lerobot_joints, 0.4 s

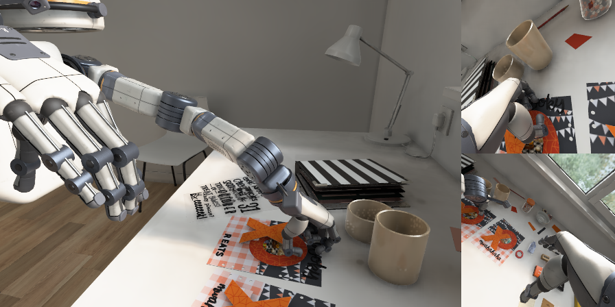R joints 92 75 -59 124 -98 92 -133, 401 -250 1020, 0 1 -100, 100 0 0, 96, tips 15 -12 123, 21 106 124, 4 106 125, -13 107 122, -28 104 102. L joints 73 -4 -81 35 39 -69 72, 618 27 756, -6 -2 -100, -90 -43 6, 14, tips 17 -26 106, 17 -68 108, 6 -44 74, -10 -40 66, -21 -39 60. Torso joints 478. Camera 595 -440 1132, -24 91 -34, 97 25 -3
{"right_j1.pos": 92.3, "right_j2.pos": 75.0, "right_j3.pos": -59.2, "right_j4.pos": 123.9, "right_j5.pos": -98.3, "right_j6.pos": 92.1, "right_j7.pos": -133.3, "right_grip.pos": 100, "right_thumb_x.pos": 14.9, "right_thumb_y.pos": -12.0, "right_thumb_z.pos": 123.1, "right_index_x.pos": 21.1, "right_index_y.pos": 105.6, "right_index_z.pos": 124.2, "right_middle_x.pos": 3.9, "right_middle_y.pos": 106.3, "right_middle_z.pos": 125.3, "right_ring_x.pos": -12.5, "right_ring_y.pos": 106.7, "right_ring_z.pos": 121.6, "right_little_x.pos": -28.1, "right_little_y.pos": 104.4, "right_little_z.pos": 102.2, "left_j1.pos": 72.6, "left_j2.pos": -3.9, "left_j3.pos": -80.8, "left_j4.pos": 35.0, "left_j5.pos": 39.5, "left_j6.pos": -69.1, "left_j7.pos": 72.4, "left_grip.pos": 15, "left_thumb_x.pos": 17.0, "left_thumb_y.pos": -26.4, "left_thumb_z.pos": 106.1, "left_index_x.pos": 17.1, "left_index_y.pos": -68.1, "left_index_z.pos": 107.9, "left_middle_x.pos": 6.4, "left_middle_y.pos": -43.7, "left_middle_z.pos": 74.2, "left_ring_x.pos": -9.7, "left_ring_y.pos": -40.2, "left_ring_z.pos": 66.2, "left_little_x.pos": -21.2, "left_little_y.pos": -38.9, "left_little_z.pos": 59.6, "t1.pos": 478.4}

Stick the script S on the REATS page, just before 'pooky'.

{"right_j1.pos": 92.4, "right_j2.pos": 74.9, "right_j3.pos": -59.1, "right_j4.pos": 123.9, "right_j5.pos": -98.3, "right_j6.pos": 92.1, "right_j7.pos": -133.3, "right_grip.pos": 100, "right_thumb_x.pos": 14.9, "right_thumb_y.pos": -12.0, "right_thumb_z.pos": 123.1, "right_index_x.pos": 21.1, "right_index_y.pos": 105.6, "right_index_z.pos": 124.3, "right_middle_x.pos": 3.9, "right_middle_y.pos": 106.3, "right_middle_z.pos": 125.3, "right_ring_x.pos": -12.6, "right_ring_y.pos": 106.7, "right_ring_z.pos": 121.6, "right_little_x.pos": -28.1, "right_little_y.pos": 104.4, "right_little_z.pos": 102.2, "left_j1.pos": 73.4, "left_j2.pos": 14.9, "left_j3.pos": -82.1, "left_j4.pos": 65.0, "left_j5.pos": 40.0, "left_j6.pos": -81.3, "left_j7.pos": 83.4, "left_grip.pos": 19, "left_thumb_x.pos": 16.5, "left_thumb_y.pos": -24.0, "left_thumb_z.pos": 106.2, "left_index_x.pos": 17.3, "left_index_y.pos": -70.3, "left_index_z.pos": 107.0, "left_middle_x.pos": 6.4, "left_middle_y.pos": -43.7, "left_middle_z.pos": 74.3, "left_ring_x.pos": -9.8, "left_ring_y.pos": -40.3, "left_ring_z.pos": 66.2, "left_little_x.pos": -21.0, "left_little_y.pos": -38.8, "left_little_z.pos": 59.6, "t1.pos": 478.2}
